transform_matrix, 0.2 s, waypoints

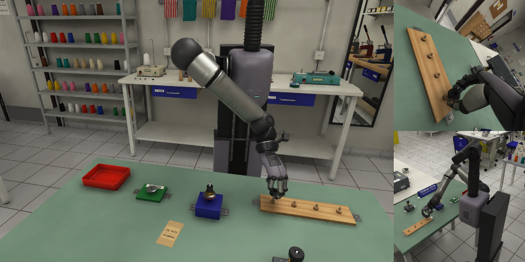R 460 35 54, 0 0 -100, 97 26 0, 21, tips 13 22 104, 20 55 106, 6 55 105, -8 36 47. Base. Camera 1029 -161 501, -91 -5 -42, -5 100 0
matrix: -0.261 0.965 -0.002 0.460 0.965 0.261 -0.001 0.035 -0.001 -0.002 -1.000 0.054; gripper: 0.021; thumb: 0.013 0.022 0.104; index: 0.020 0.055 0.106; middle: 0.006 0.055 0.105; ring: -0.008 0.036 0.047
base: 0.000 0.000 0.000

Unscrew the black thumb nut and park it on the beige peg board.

matrix: -0.261 0.965 -0.001 0.460 0.965 0.261 -0.001 0.034 -0.001 -0.001 -1.000 0.042; gripper: 0.005; thumb: 0.013 0.029 0.103; index: 0.019 0.049 0.103; middle: 0.006 0.053 0.105; ring: -0.008 0.035 0.048
